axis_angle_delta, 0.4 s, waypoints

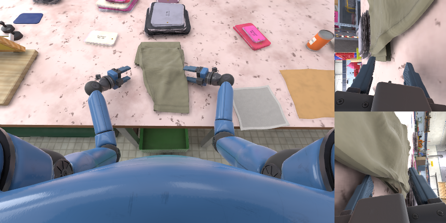R 643 -117 50, 48 82 -30, 15 26 95, 70. L 640 231 58, 76 -52 -38, -31 21 -93, 55. Base. Head 0 64. Camera 92 0 680, 43 0 -90, 0 -100 0

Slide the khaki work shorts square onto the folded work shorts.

right position: 1.0 3.5 -0.1; rotation: 0.03 -0.01 1.00 0.7
base: 0.0 0.0 0.0
